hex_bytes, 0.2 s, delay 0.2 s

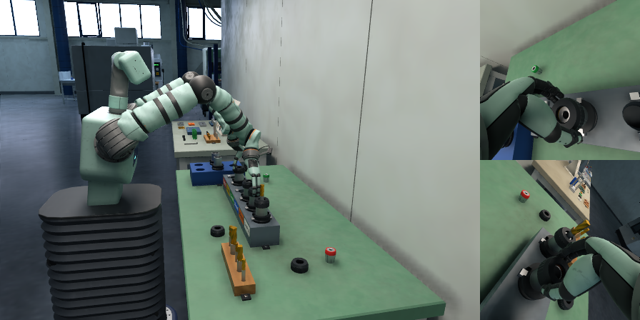R 58 433 1172, 0 100 0, 5 0 -100, 43, tips 14 12 105, 20 68 105, 5 68 105. L 1 433 1453, -17 97 -20, -63 -26 -73, 60, tips 12 -3 104, 20 -75 105, 5 -76 105. Camera 576, 0 26 97, 100 -1 0

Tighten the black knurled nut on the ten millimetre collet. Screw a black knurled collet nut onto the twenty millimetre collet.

8078047FB88B7D85C96D98007C280680081A8068008208067FF8008008008007FF425800800800800800800800800800
